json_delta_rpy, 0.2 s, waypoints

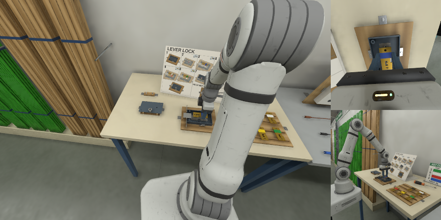R 438 -147 936, 0 -1 -100, -96 29 0, 33. Base. Camera 1 137 1506, 66 -11 -75, -16 -99 0

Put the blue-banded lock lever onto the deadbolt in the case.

{"arm": {"position": {"x": 0.1, "y": 0.0, "z": -2.2}, "grip": 0.00}, "base": {"forward": 0.2, "left": 0.0, "turn_left": 0.0}}
